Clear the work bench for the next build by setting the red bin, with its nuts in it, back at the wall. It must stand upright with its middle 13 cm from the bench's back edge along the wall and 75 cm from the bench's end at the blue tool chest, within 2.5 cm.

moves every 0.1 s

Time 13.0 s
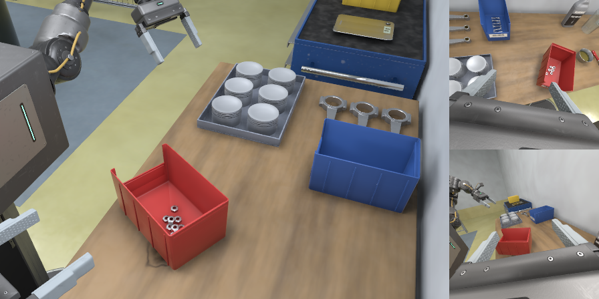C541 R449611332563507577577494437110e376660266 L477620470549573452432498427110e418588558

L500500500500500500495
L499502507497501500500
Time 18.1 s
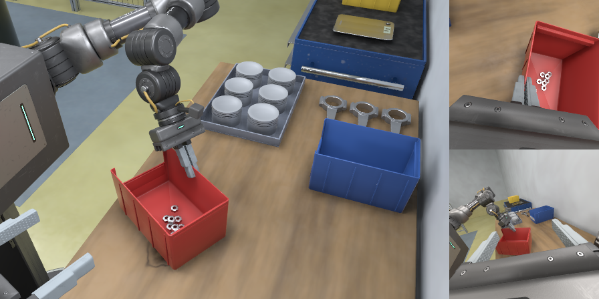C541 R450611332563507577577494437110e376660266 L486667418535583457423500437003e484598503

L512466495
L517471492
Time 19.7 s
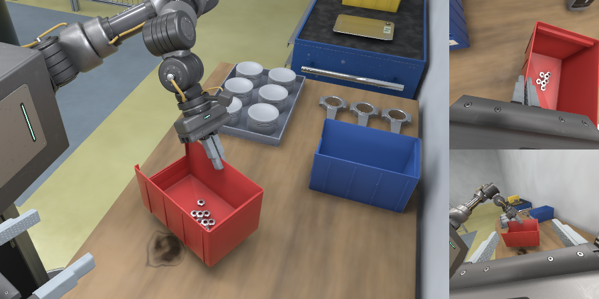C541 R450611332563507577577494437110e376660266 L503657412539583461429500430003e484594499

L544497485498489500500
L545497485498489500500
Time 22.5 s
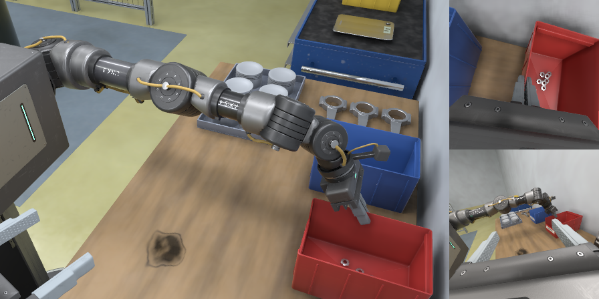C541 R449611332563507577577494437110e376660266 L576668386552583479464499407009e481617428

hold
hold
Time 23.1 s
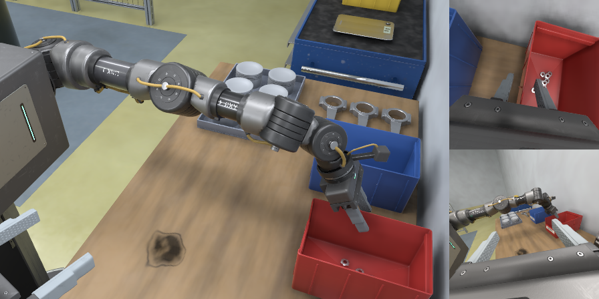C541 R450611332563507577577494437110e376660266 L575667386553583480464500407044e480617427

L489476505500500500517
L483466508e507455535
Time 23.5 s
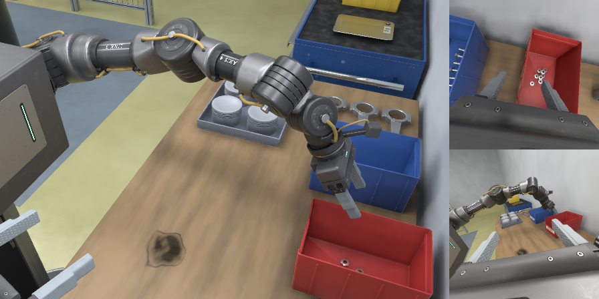C541 R449611332563507577578494437110e376660266 L568654389554582480465500406076e483602439

L468455512498500496519
L467459512499500497500
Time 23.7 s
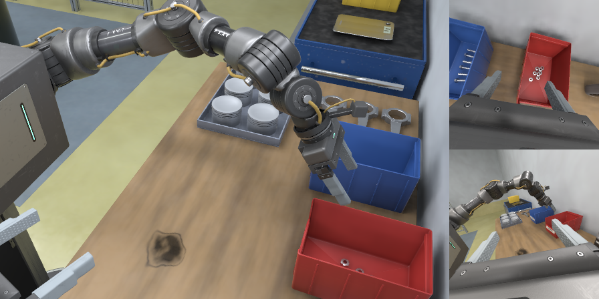C541 R449611332563507577578494437110e376660266 L562645391557580479464500407093e483593450

L469467511499500498519
L474475509499500498500
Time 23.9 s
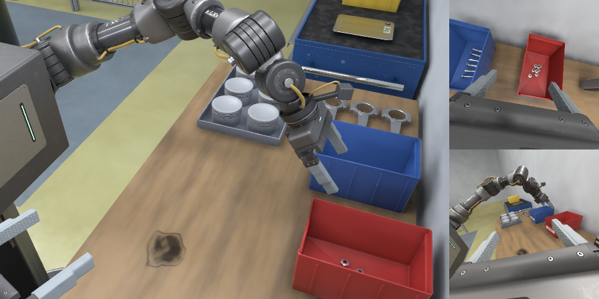C541 R449611332563507577578494437110e376660266 L556638393558578478464500407109e482587458

L483485507
L492494504
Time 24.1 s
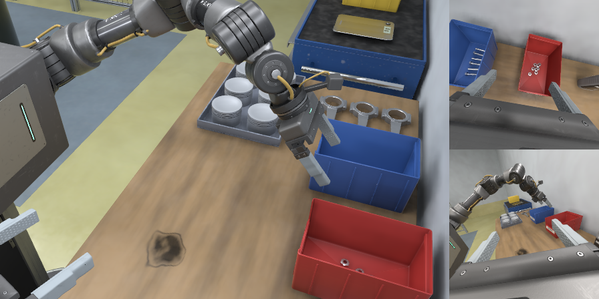C541 R449611332563507577578494437110e376660266 L553635394559578478464500407109e482584462

hold
hold
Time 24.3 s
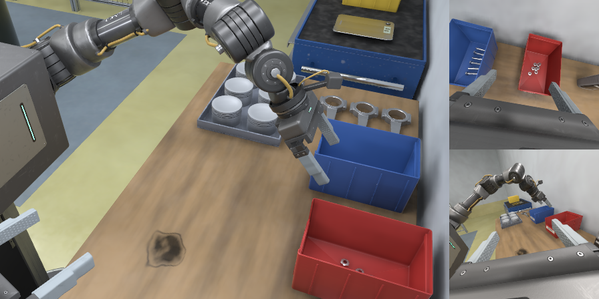C541 R449611332563507577578494437110e376660266 L553635394559578478464500407109e482584462

L500501500500500500500
hold
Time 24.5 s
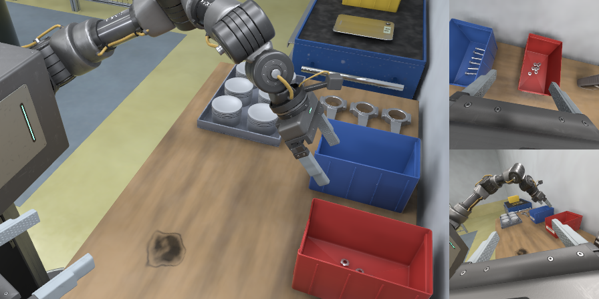C541 R450611332563507577578494437110e376660266 L553635394559578478464500407109e482584462

hold
hold
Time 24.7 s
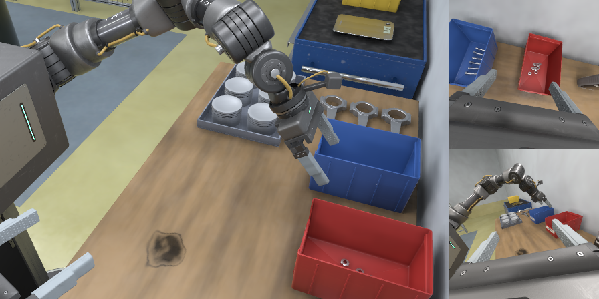C541 R449611332563507577578494437110e376660266 L553635394559578478464500407109e482584462

hold
hold
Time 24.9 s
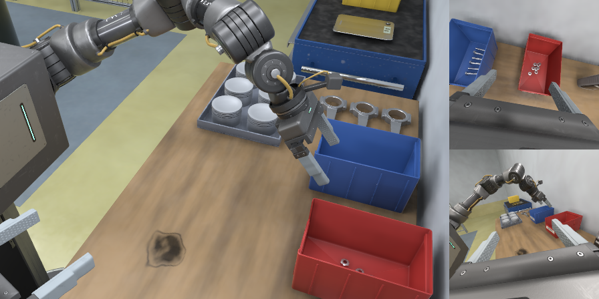C541 R449611332563507577577494437110e376660266 L553635394559578478464500407109e482584462

hold
hold
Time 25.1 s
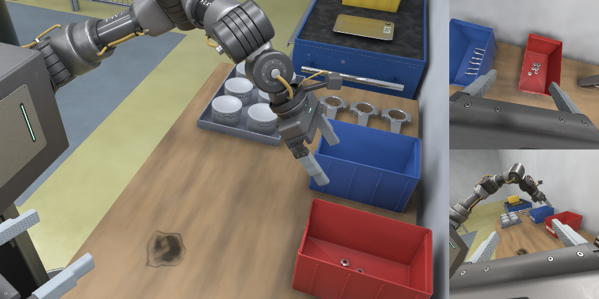C541 R449611332563507577577494437110e376660266 L553635394559578478464500407109e482584462

hold
hold
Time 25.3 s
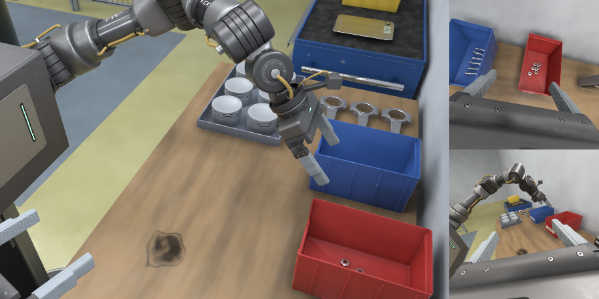C541 R449611332563507577577494437110e376660266 L553635394559578478464500407109e482584462

done
